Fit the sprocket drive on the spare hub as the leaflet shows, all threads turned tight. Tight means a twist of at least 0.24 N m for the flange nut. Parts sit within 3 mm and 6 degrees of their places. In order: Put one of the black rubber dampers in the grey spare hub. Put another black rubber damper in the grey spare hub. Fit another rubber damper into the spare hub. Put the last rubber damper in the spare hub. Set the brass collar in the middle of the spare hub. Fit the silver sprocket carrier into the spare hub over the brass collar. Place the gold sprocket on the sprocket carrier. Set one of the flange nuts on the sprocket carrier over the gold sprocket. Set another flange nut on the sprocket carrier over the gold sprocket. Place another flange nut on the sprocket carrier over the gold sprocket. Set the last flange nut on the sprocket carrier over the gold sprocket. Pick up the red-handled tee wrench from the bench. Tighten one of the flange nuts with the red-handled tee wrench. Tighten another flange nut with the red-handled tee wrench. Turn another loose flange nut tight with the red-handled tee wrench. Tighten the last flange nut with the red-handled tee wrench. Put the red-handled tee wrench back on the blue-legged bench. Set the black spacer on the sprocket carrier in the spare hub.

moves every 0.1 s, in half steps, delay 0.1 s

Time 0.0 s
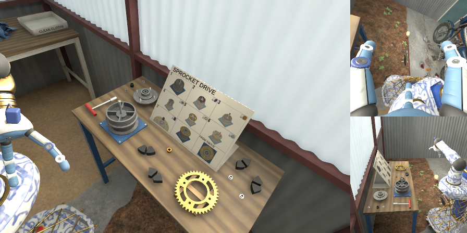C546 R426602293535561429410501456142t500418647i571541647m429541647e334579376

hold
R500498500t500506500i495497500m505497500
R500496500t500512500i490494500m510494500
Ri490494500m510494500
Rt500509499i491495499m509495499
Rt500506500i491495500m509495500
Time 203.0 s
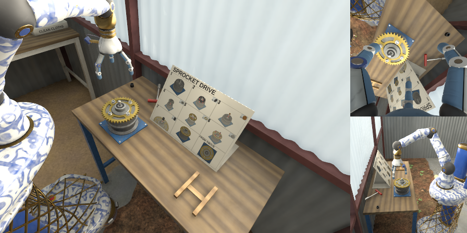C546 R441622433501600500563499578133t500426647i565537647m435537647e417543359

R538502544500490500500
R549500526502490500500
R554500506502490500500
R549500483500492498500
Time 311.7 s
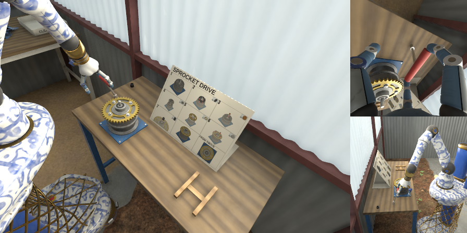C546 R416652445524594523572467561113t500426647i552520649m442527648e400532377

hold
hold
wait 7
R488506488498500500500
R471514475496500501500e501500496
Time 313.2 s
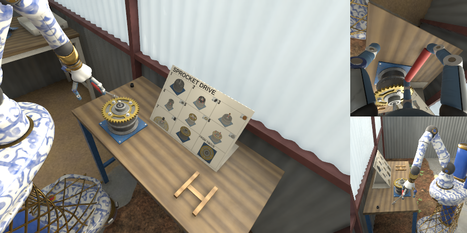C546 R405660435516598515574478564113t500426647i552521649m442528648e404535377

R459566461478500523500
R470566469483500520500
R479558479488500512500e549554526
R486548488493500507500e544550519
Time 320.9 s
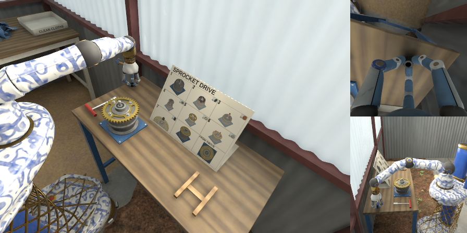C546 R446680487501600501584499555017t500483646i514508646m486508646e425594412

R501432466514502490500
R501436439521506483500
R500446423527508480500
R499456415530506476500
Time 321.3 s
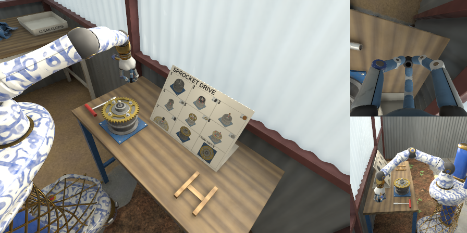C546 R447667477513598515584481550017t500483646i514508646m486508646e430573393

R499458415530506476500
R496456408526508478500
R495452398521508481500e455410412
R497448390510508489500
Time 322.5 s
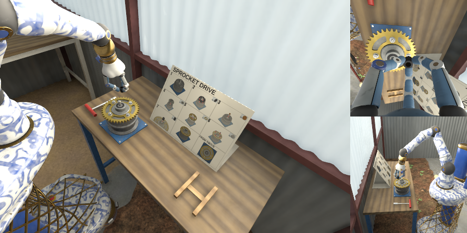C546 R448637416511599507593488536017t500483646i514509646m486508646e412540345

R500504445486504522500
R501522470
R499526492497500506500
R498518500498500502500
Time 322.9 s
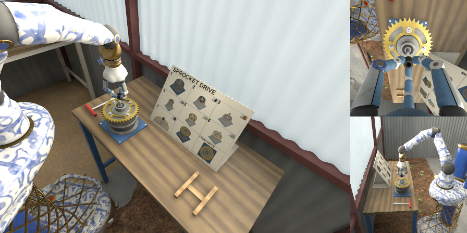C546 R448640409501600500594499534017t500483646i514509646m486508646e414543342

hold
hold
hold
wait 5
R495506503
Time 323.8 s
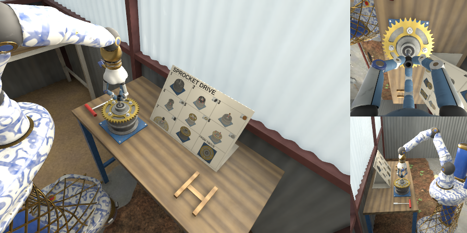C546 R448641409501600500594499534017t500483646i514509646m486508646e415544342

R493510507
R495508505
hold
hold
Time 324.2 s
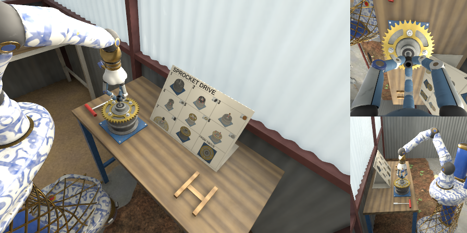C546 R447642409501600500594499534017t500483646i514509646m486508646e415544343

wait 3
Rt500505498i493495496
hold
hold
R500506500
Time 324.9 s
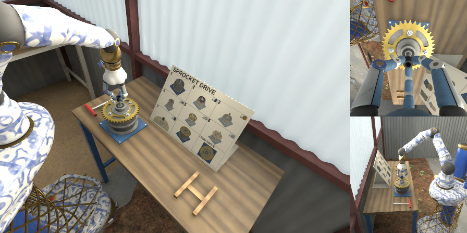C546 R447642409501600500594499534017t500483647i514508646m486508646e415544343

R500510500
R500512500
R500512500502500500500
R500518500
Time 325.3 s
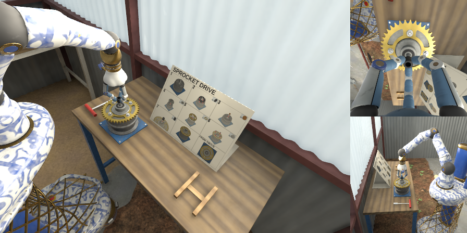C546 R447645410500600500594499534017t500483647i514508646m486508646e417545343

R500524500
R500526500
R500520500
R500510500
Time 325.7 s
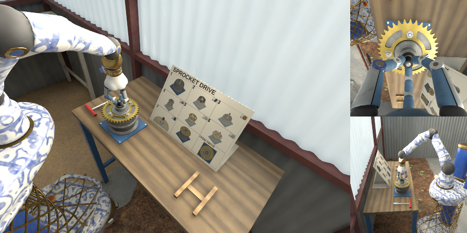C546 R447650409500600501594500534017t500483647i514508646m486508646e419547344

hold
R500500500
hold
Ri493497497
hold
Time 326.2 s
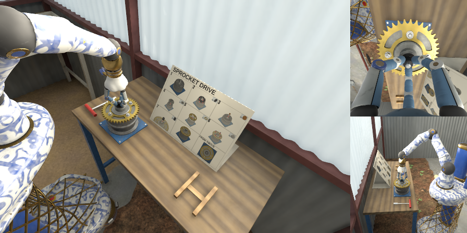C546 R447650409500600501594499534017t500483647i514508646m486508646e419547344

hold
Rt500503499i496498498m503498499
Rt500499500i500499500m501500500
Ri501500500m499500500
Rt500498500i501501500m499501500
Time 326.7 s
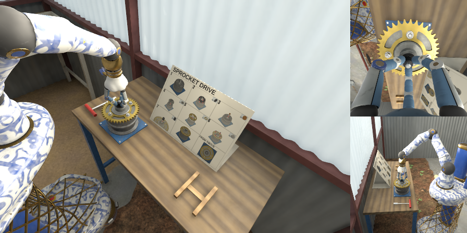C546 R447650409500600501594499534018t500482647i514508647m485509647e419547344

Rt500498500i502501500m498501500
Rt500497500i502502500m497502500
Rt500497500i503502500m497502500
Ri503502500
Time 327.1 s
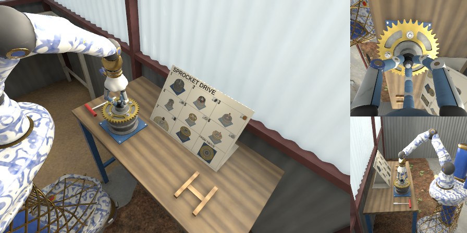C546 R447650409500600501594499534023t500479647i516510647m483510647e419547344

Rm498501500
hold
Ri501500500
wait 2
R500480500t500495500i505503500m495502500
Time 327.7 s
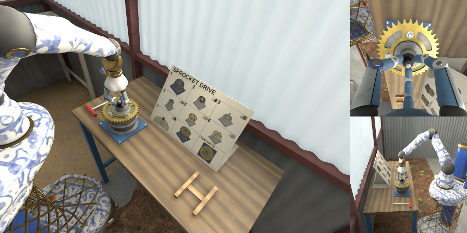C546 R447650409500600501594499534028t500478647i519511647m481511647e419547344

R500460500t500489500i509505500m491505500
R493442495503500496500t500485500i513508500m487508500
R485432492506500489500
R468418483512500478500e401436460
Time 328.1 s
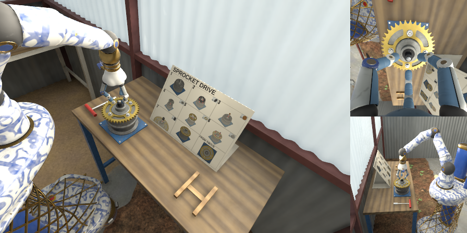C546 R446639409504600503594495534054t500464647i530518647m470518647e411540341

R453414475517500468500e364430449
R450420472520500465500m499500500e357446444
R453432475517500468500e379474435
R467448481514500478500e418498439
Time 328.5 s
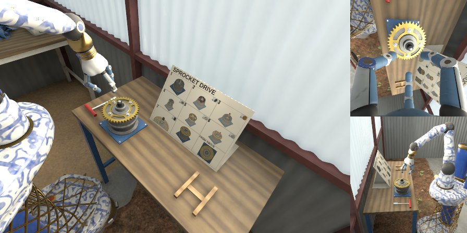C546 R437622404528595515589469532060t500462647i533519647m467519647e383529329

R480464487508500485500e453508450
R491482495505500493500e480508473
hold
hold
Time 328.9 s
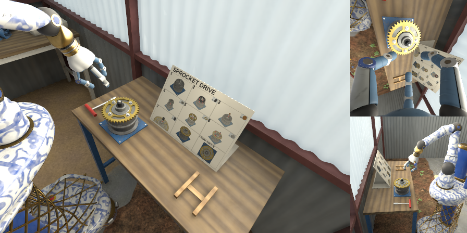C546 R434618402535592519587461530060t500462647i533519647m467519647e377531323

R500500500500500500500
hold
hold
hold
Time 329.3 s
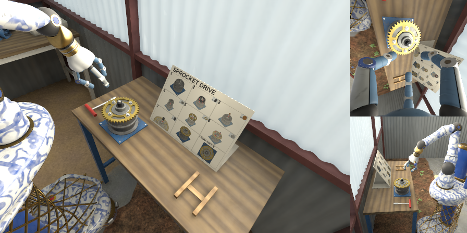C546 R434618402535592519587461530060t500462647i533519647m467519647e377531323

hold
hold
hold
hold
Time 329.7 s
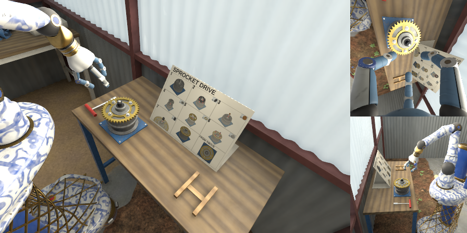C546 R434618402535592519587461530060t500462647i533519647m467519647e377531323

hold
hold
hold
hold
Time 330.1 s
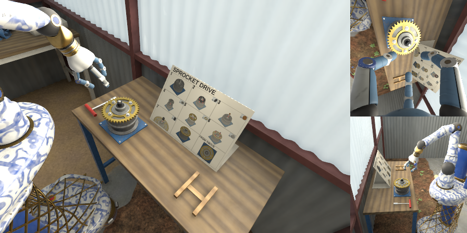C546 R434618402535592519587461530060t500462647i533519647m467519647e377531323

done
